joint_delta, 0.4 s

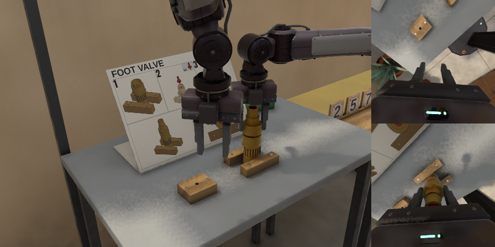R joints -1 0 -18 91 -33 -90 -71, 402 -71 119, 0 0 -100, -85 -53 0, 50. L joints 78 47 -111 108 -64 -17 75, 383 192 188, 0 0 -100, -96 -27 0, 40. Torso joints 944. Base. Camera 92 746 552, 48 -76 -44, -86 -52 -5

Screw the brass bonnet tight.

R487508451515751503842490 L500500500499500501499500 B500500500
